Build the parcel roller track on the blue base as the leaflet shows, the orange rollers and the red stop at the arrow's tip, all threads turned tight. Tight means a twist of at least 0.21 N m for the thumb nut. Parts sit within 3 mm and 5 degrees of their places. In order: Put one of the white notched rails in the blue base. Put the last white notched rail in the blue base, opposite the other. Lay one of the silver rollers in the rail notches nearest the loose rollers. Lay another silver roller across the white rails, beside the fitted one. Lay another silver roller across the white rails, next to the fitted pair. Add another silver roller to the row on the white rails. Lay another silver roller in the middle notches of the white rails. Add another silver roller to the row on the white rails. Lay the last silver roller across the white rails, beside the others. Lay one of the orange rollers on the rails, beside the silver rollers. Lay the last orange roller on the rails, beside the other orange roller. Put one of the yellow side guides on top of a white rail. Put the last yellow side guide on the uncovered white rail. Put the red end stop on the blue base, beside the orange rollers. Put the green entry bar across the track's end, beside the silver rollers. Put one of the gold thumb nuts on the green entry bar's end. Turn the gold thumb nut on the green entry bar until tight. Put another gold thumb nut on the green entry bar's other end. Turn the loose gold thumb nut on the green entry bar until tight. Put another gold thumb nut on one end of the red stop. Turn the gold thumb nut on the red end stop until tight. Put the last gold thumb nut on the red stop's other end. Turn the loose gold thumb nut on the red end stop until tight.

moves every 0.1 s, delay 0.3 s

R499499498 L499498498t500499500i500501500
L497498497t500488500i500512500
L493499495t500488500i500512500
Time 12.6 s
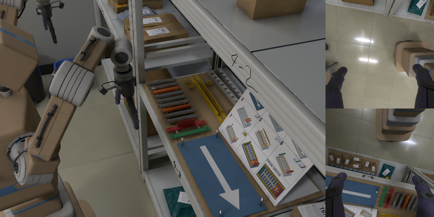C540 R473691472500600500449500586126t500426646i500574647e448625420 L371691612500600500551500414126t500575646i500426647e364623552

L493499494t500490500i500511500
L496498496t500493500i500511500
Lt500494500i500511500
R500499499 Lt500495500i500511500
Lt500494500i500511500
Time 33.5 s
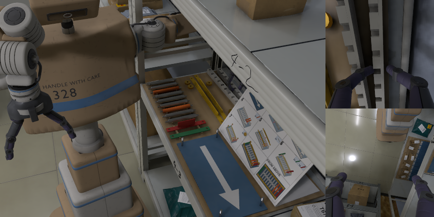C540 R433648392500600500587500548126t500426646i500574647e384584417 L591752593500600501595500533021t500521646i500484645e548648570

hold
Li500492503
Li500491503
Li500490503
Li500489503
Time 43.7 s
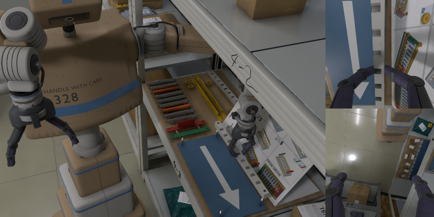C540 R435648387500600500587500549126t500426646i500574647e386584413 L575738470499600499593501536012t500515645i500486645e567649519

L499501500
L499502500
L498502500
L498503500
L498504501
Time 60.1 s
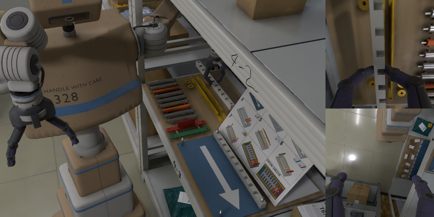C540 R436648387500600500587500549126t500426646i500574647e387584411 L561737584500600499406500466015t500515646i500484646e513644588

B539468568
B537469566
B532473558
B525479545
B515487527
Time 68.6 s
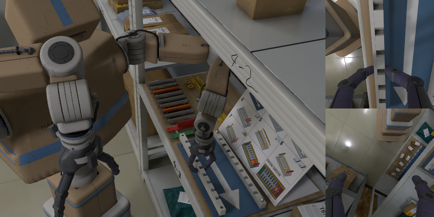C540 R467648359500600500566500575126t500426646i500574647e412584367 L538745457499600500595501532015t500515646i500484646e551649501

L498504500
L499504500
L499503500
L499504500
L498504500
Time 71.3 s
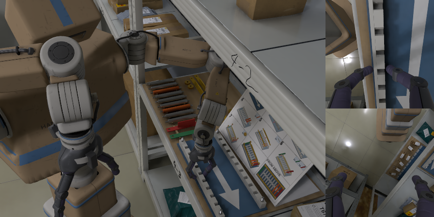C540 R467648359500600500566500575126t500426646i500574647e412584367 L538752457499600500595501532026t500521646i500479646e551654500

L497472512500494500500
L495473525500487500500
L492482543501477500500
L490492557501469500500
L489497565500464500500
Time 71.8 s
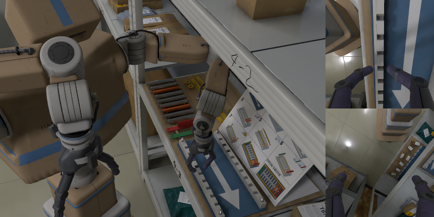C540 R467648359500600500566500575126t500426646i500574647e412584367 L537742462500600499591501541026t500522646i500479646e551648507

L489499565500465500500
L489499565501465500500
L488499565501464501500
L488499564501465501500
L489499563501466500500e437499557
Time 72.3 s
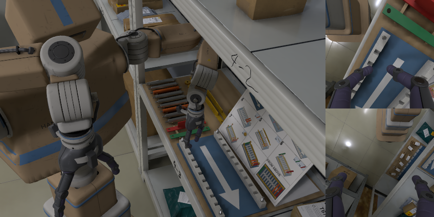C540 R467648359500600500566500575126t500426646i500574647e412584367 L532740494500600499550500586026t500522646i500479646e539648542

L489499562500466500500e433494548
L489499554500469500500
L492499546501472500500
L494501535501477499500
L495504525501486500500
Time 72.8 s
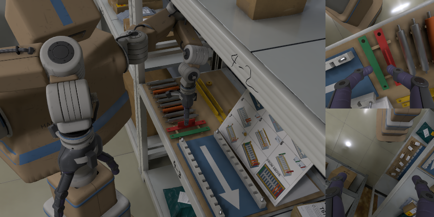C540 R466648359500600500566500575126t500426646i500574647e412584367 L526741526499600499491501600026t500522646i500479646e507646569

L496505519501493500500
L497505511
L498505506500499499500
hold
hold
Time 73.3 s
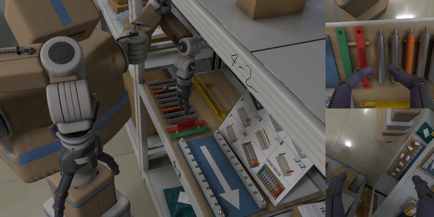C540 R467648359500600500566500575126t500426646i500574647e412584367 L524743540499600500467500594026t500522646i500479646e495644573

hold
hold
L499502499t500498500i500502500
L499507499t500497499i500505499
L499513500t500498500i500502500e506508499
Re501500502 L500517500t500496499i500506498e508510498
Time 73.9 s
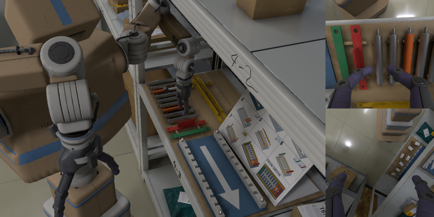C540 R467648359500600500566500575126t500426646i500574647e412584367 L524745540500600500467500594026t500521646i500479647e494644573

L499517500t500501500i500499500e507508498
L499513500t500501501e507505497
L499508500i500497501e504505498
L499504500e502503499
Le502502498
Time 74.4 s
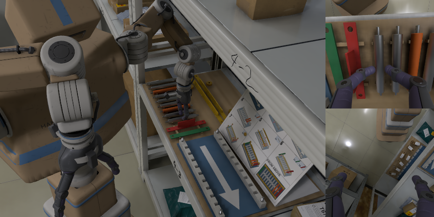C540 R467648359500600500566500575126t500426646i500574647e412584367 L524753540500600500467500594020t500519645i500482646e498648572

hold
hold
Lt500502500
Lt500496500i500504500
hold
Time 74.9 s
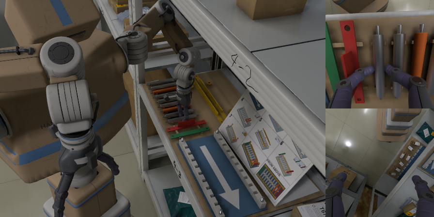C540 R467648359500600500566500575126t500426646i500574647e412584367 L524754540500600500467500594020t500518646i500481646e498649572

Li500504500
Lt500496498i500507497
Lt500486494i500522490
Lt500477488i500534481
Lt500475487i500535480
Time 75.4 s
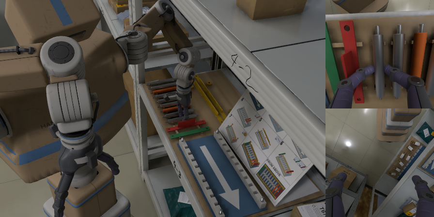C540 R467648359500600500566500575126t500426646i500574647e412584367 L524754540500600500467500594016t500516646i500483647e498649572

Li500535480
L498497500
L498491500
L499484499
L500474498
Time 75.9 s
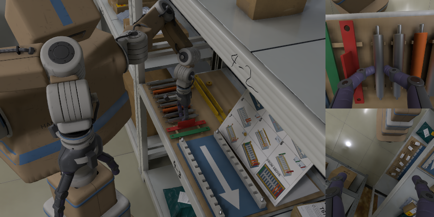C540 R467648359500600500566500575126t500426646i500574647e412584367 L524754540500600500467500594013t500514645i500485646e498649572

L502467493
L509470478e517496495
L517479462e541503486
L523488450e558506475
L524495446e563506466
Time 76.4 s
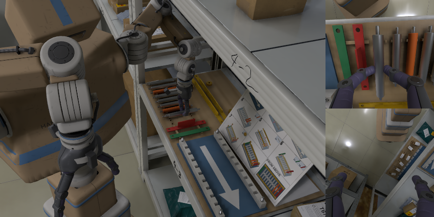C540 R466648359500600500566500575126t500426646i500574647e412584367 L526742536500600500467500594013t500514645i500485646e498645572

L523497446
L521499450
L518501456
L515504463
L511509473
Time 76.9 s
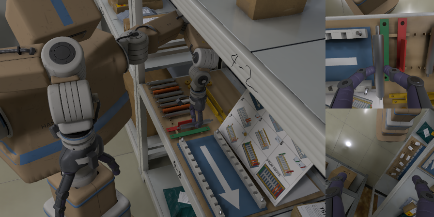C540 R467648359500600500566500575126t500426646i500574647e412584367 L539740509500600500467500594013t500514645i500485646e528647555

L507512482
L503511491
L500507497
hold
L499499499
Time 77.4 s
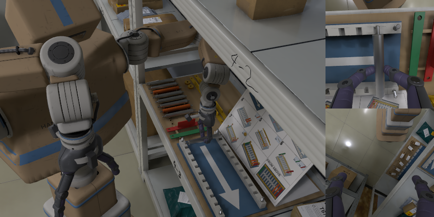C540 R467648359500600500566500575126t500426646i500574647e412584367 L545745496500600500467500594013t500514645i500485646e539650542

hold
hold
Lt500477488i500534482
L498499501t500478489i500531483
L498500502t500480490i500529485
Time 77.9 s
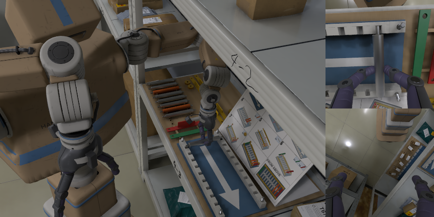C540 R467648359500600500566500575126t500426646i500574647e412584367 L545746496500600500467500594013t500514645i500485646e539650542

L498501501t500481491i500528486
L498501500i500527487
L498502500t500482491
L499503500i500526487
L499503500
L499502500t500482492i500526488
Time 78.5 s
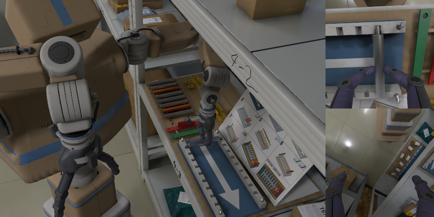C540 R467648359500600500566500575126t500426646i500574647e412584367 L545748496500600500467500594013t500514645i500485646e539651542

L499502500t500483492
L498503500i500525488
L498501500
hold
L499498500
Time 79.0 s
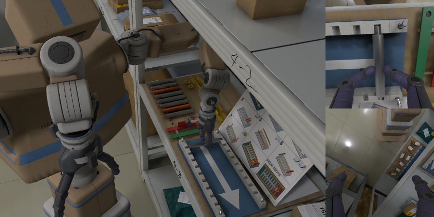C540 R467648359500600500566500575126t500426646i500574647e412584367 L545750496500600500467500594013t500514645i500485646e539651541

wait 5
L498499500t500491496i500513495
Lt500499500i500501500
Lt500502500i500498500
Lt500502500
L499499500
hold
L499494500
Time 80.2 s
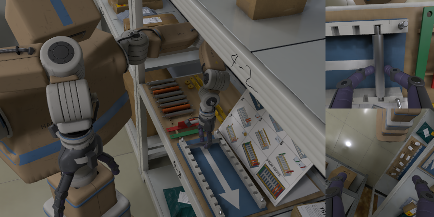C540 R467648359500600500566500575126t500426646i500574647e412584367 L545750496500600500467500594018t500516646i500482646e539651541

L498486501
L495479507
L491475518t500501500
L486479532t500502500i500499500
L480489544
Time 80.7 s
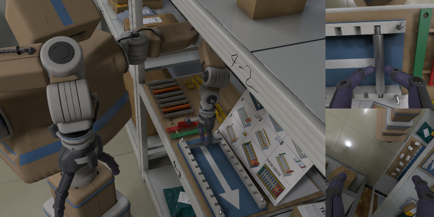C540 R467648359500600500566500575126t500426646i500574647e412584367 L545747497500600500467500594019t500517645i500482646e539651542

L476496552
L474498555
L475498554e445492535
L477499552501499500500e443493529
L478500547
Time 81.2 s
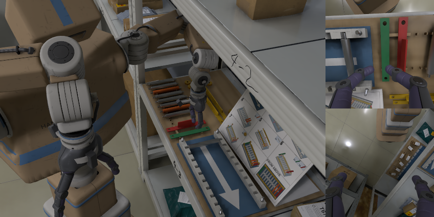C540 R467648359500600500566500575126t500426646i500574647e412584367 L534741521500600500467500594021t500519646i500481646e517645564

L481500541
L484502534
L487504527
L491505518
L495506510
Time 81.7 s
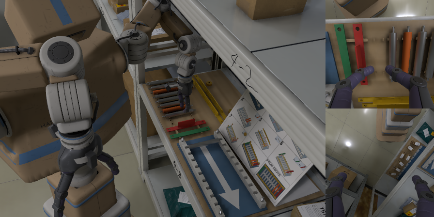C540 R467648359500600500566500575126t500426646i500574647e412584367 L524741544500600500466500594021t500519646i500481646e491640574

L497504504
L498501501
Le499505500
hold
hold
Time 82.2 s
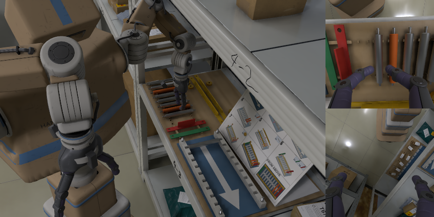C540 R467648359500600500566500575126t500426646i500574647e412584367 L521744549500600500466500594022t500519646i500481646e487640574

hold
L499502500
L499507499
L499513499500501500500
L498517499
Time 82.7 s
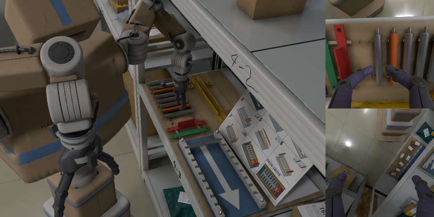C540 R467648359500600500566500575126t500426646i500574647e412584367 L521745549500600500466500594022t500519646i500481646e487642575

L498517499
L498513500
L499508500
L499503500
L499501500t500501501
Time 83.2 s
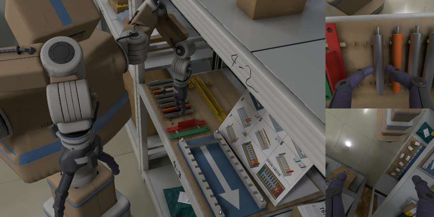C540 R467648359500600500566500575126t500426646i500574647e412584367 L521753549500600500467499594021t500519646i500481646e491646574

hold
Lt500502501
hold
Lt500497501i500504501
Lt500496501
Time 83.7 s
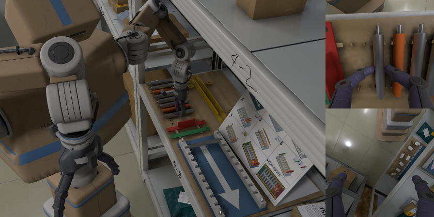C540 R467648359500600500566500575126t500426646i500574647e412584367 L521754549500600500467499594020t500518646i500481646e491646574

Lt500495500i500504500
L499498500499500500500t500495498i500508497
Lt500486493i500523489
Lt500477487i500535480
Lt500475486i500537478
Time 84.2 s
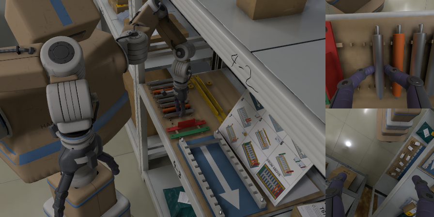C540 R467648359500600500566500575126t500426646i500574647e412584367 L521754549500600500467500594016t500515647i500483647e491646574

Lt500475487i500537478
L498497499
L498491500
L499483500t500476487
L500473497e493489501
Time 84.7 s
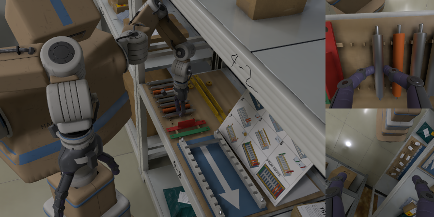C540 R467648359500600500566500575126t500426646i500574647e412584367 L521754549500600500467500594013t500513645i500484646e491646574

L502466491e496489500
L510471475
L518480456
L523490445
L524496440
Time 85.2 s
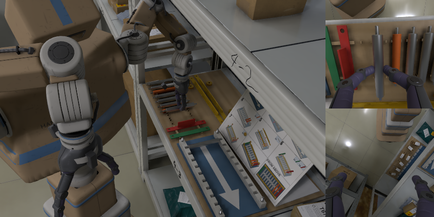C540 R466648359500600500566500575126t500426646i500574647e412584367 L523742544500600500467500594013t500513645i500484646e491641574

L524498440
L523498440
L522498442
L521498446
L519500452
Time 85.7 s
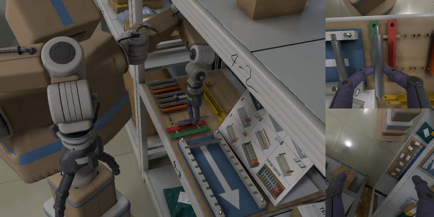C540 R467648359500600500566500575126t500426646i500574647e412584367 L537740514499600500467500594013t500513645i500484646e524646559

L516504459e528504460
L511509471
L508511480
L503511490
L500508496
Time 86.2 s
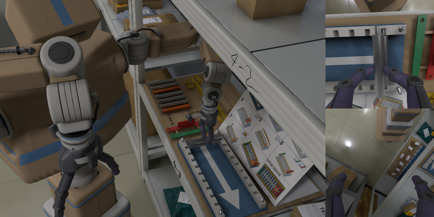C540 R467648359500600500566500575126t500426646i500574647e412584367 L547742491499600500467500594013t500513645i500484646e541650538

hold
hold
L499498500
hold
Lt500478488i500536479
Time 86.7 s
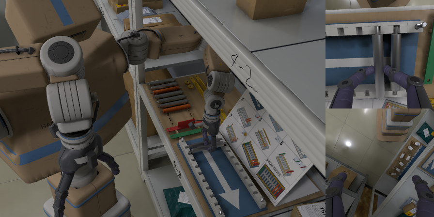C540 R467648359500600500566500575126t500426646i500574647e412584367 L548746488500600500467500594013t500513645i500484646e543652535

L499499501t500479490i500534482
L499500501500500499500t500481491i500532483
L498500501i500531484
L498501500t500482492i500530485
L498502500i500529485
L499503500t500483492i500528486
L499503500
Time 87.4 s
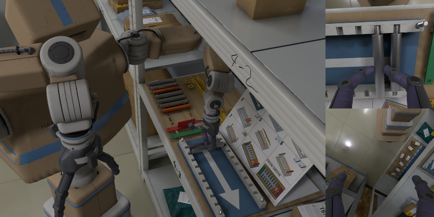C540 R467648359500600500566500575126t500426646i500574647e412584367 L548747488500600500467500594013t500514645i500484646e543652535

L499503500
L498503500
L498502500
L499501500
L499499500
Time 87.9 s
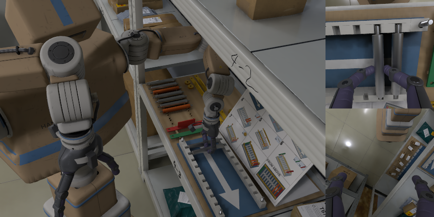C540 R467648359500600500566500575126t500426646i500574647e412584367 L548750488500600500467500594013t500514645i500484646e543653534

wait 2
Lt500491497i500515495
Lt500500501i500501500
Lt500502500i500498500
Lt500502500i500497500
Lt500502499
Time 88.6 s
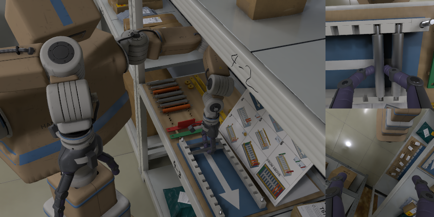C540 R467648359500600500566500575126t500426646i500574647e412584367 L548750488500600500467500594015t500515646i500483647e543653534

hold
Li500501500
hold
L498495501t500503501
L498486501
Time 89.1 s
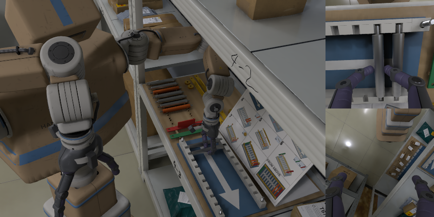C540 R467648359500600500566500575126t500426646i500574647e412584367 L548750488500600500467500594018t500516645i500481647e543653534

L496478507t500503501
L492474517
L486479531
L481489545i500499500
L477497553499500500500
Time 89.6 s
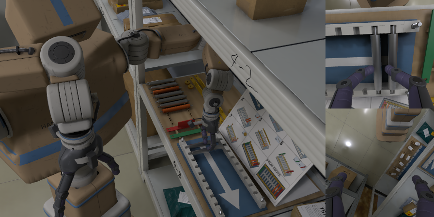C540 R467648359500600500566500575126t500426646i500574647e412584367 L546743492500600500467500594020t500519646i500482647e541650539

L476500556t500501500
L475500557499500500500e445490545
L476501556e441491539
L476502556499500500500e439492531
L476502557
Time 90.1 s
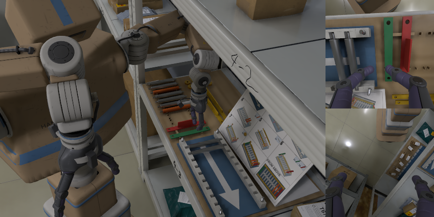C540 R467648359500600500566500575126t500426646i500574647e412584367 L535741519501600498467502594022t500519646i500481647e518645563

L476502555499500500500
L477502554499500499500
L479502549e455493506
L481501544
L484501536500500500500
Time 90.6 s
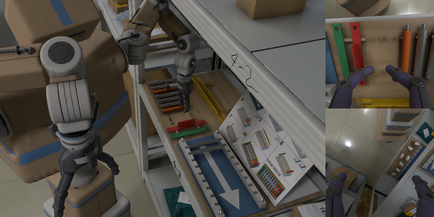C540 R467648359500600500566500575126t500426646i500574647e412584367 L524742545501600496467504594022t500520646i500481647e492640574

L488501527
L491500520500500500500
L493499513
L495499507e500495499
hold
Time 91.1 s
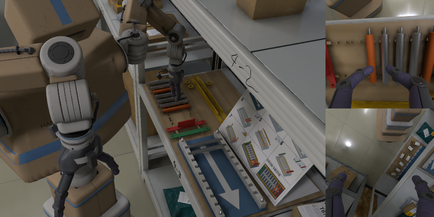C540 R467648359500600500566500575126t500426646i500574647e412584367 L516744565501600495467505594022t500520646i500481647e475637575

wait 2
L499498500
L499500500
L499504500
L499510499
L499516499
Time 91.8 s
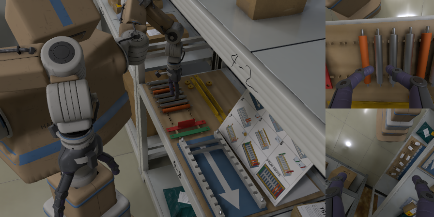C540 R467648359500600500566500575126t500426646i500574647e412584367 L515744567501600495467505594022t500520646i500481647e475635574

L500518499500500499500
L500516499
L499510499
L498505499
L498502500
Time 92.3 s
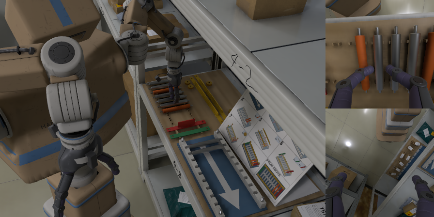C540 R467648359500600500566500575126t500426646i500574647e412584367 L515752567502600495467505594022t500520646i500481647e478641575

hold
hold
Lt500497501i500504500
hold
L499500500t500497500i500504500
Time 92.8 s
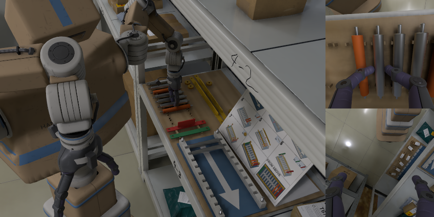C540 R467648359500600500566500575126t500426646i500574647e412584367 L515754566502600495467505594019t500518645i500482646e478642575

Lt500492497i500513495
Lt500483491i500527486
Lt500476487i500537478
hold
Lt500476487
L499497500
L499491500
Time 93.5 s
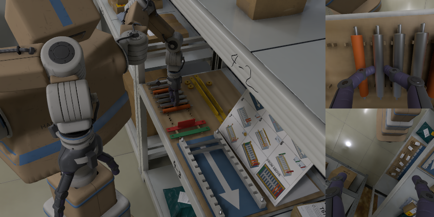C540 R467648359500600500566500575126t500426646i500574647e412584367 L515754566502600495467505594013t500514645i500485646e478643575

L499484499
L501478491
L506475481
L513479465e515495499
L519486452500500501500e529504499
L522489444e541507497
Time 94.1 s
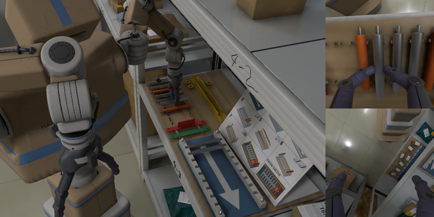C540 R467648359500600500566500575126t500426646i500574647e412584367 L516748564502600495467505594013t500514645i500485646e478637575

L522490443501500500500e550509492
L521491443501500500500e555510487
L521492443e560512479
L522493442e563514472
L521494442501500501500e562516465
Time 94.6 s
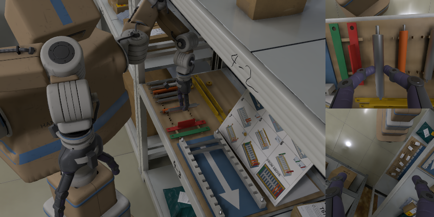C540 R467648359500600500566500575126t500426646i500574647e412584367 L527741538502600497467503594013t500514645i500485646e499640572

L522495442
L522496442
L520498444
L519499447501500500500
L517501453
